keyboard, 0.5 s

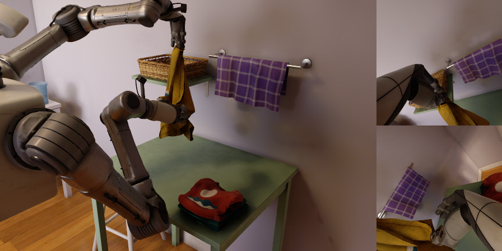R -50 345 1084, 15 14 98, 91 37 -20, 42, tips 14 22 134, 25 80 136, 7 79 135, -11 81 132. L -32 148 1198, 8 97 24, -32 26 -91, 0, tips 18 -47 134, 27 -54 136, 7 -59 136, -11 -51 132. Base. Camera 662, 0 36 93, 100 0 0

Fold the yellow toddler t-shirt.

R> a3 r1 w3 i1 e1 j3
